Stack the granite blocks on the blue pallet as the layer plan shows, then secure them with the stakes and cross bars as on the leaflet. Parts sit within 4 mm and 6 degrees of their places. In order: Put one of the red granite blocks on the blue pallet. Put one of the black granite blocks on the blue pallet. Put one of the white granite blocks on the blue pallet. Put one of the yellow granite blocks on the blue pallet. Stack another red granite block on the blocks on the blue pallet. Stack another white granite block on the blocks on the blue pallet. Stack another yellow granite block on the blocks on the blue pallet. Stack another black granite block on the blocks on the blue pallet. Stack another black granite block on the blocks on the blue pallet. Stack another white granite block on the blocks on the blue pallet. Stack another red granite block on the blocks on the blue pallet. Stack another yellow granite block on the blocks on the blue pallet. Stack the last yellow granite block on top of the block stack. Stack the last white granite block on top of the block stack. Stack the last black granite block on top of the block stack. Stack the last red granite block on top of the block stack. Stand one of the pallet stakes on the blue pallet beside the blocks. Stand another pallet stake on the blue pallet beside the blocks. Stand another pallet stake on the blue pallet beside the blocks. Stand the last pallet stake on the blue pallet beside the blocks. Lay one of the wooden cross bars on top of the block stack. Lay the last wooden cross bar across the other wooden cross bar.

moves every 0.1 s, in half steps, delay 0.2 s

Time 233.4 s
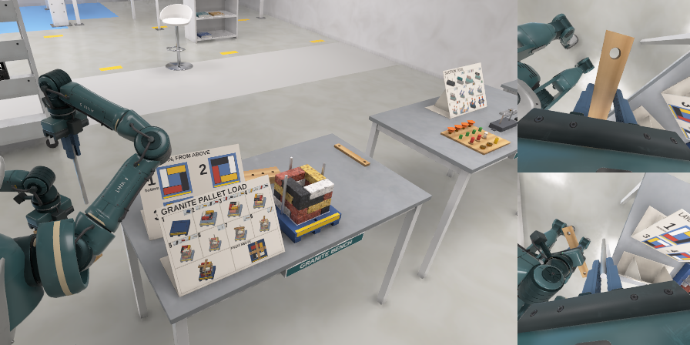C534 R373649480500600500541500591011e439623458 L364705450500600500541500591035e290651437

B462480544
B458478549
B453476555
B450474559
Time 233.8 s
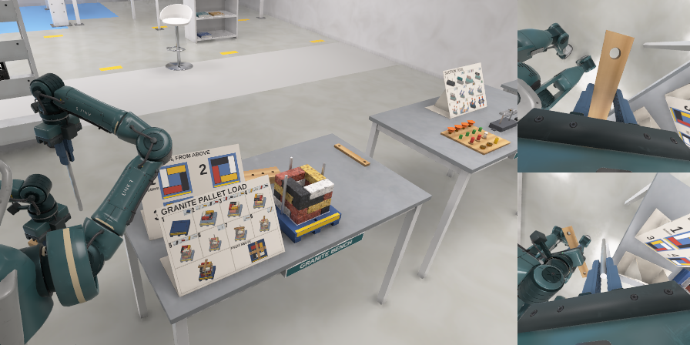C534 R372649472500600500531500595011e441623457 L367705441500600500531500595035e295651417

B447472563
B445470565
B442468569
B440467571
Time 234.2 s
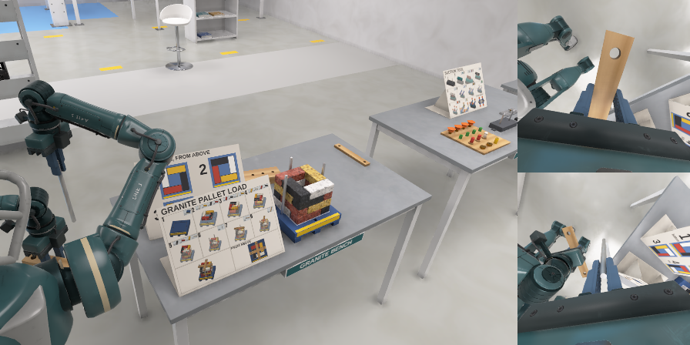C534 R372649458500600500514500599011e443623455 L373705426500600500514500599035e307651390

B437466575
B436465575
B435464577
B433463579
